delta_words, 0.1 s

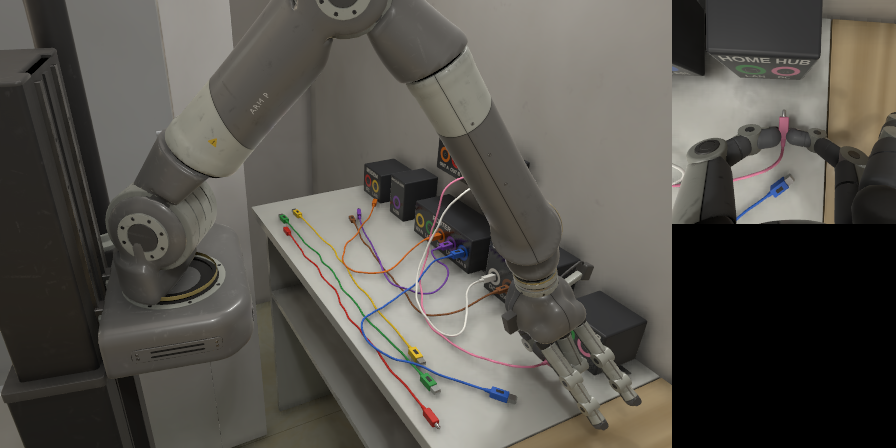R 349 608 665, 33 94 10, 40 -4 -91, 5, tips 0 -16 157, 30 127 155, 0 13 160, -30 126 155. Camera 648, 0 47 88, 100 0 0

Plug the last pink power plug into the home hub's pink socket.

R right 14 up 1 away 6 tipaway 0 close 5t500518489i500500500m500470478r500500500
